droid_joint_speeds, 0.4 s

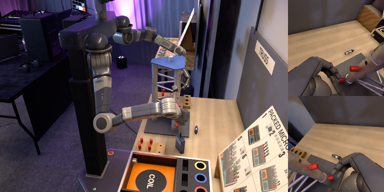R joints 63 38 -59 89 76 -87 17, 454 -178 173, -39 68 -62, 92 24 -32, 27, tips 15 26 124, 24 68 125, 6 68 125, -10 40 66, -22 40 59. L joints 63 78 -104 92 110 -49 20, 450 146 175, -43 -56 -71, -90 28 33, 27, tips 15 -26 124, 23 -68 125, 6 -68 125, -10 -40 66, -22 -39 59. Torso joints 609. Base. Camera 497 -1200 861, -17 85 -49, 98 19 -2

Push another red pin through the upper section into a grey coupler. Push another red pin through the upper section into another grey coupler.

[0.24, -0.02, -0.26, 0.49, -0.63, -0.11, 0.17, 0.72, 0.000, 0.000, 0.000, 0.000, 0.000, 0.000, 0.000, 0.000, 0.000, 0.000, 0.000, 0.000, 0.002, -0.003, 0.002, -0.11, 0.56, -0.40, 0.53, -0.86, 0.35, 1.08, 0.71, 0.000, 0.000, 0.000, 0.000, 0.000, 0.000, 0.000, 0.000, 0.000, 0.000, 0.000, 0.000, 0.000, 0.000, 0.000, -0.002, 0.000, 0.000, 0.000]
